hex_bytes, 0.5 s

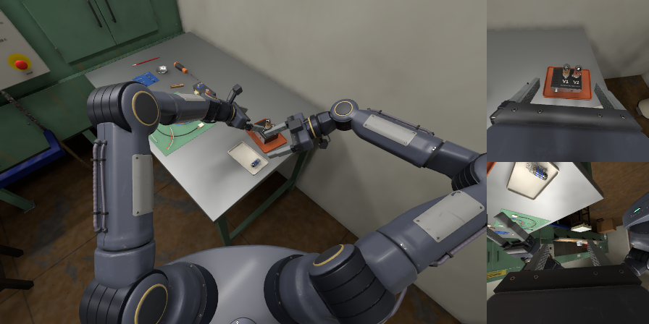R 84 521 418, -86 50 -4, 5 0 -100, 77. L 35 598 604, 67 62 40, 51 0 -86, 110. Camera 736, 0 83 56, 100 0 0

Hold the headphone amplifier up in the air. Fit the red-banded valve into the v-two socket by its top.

done
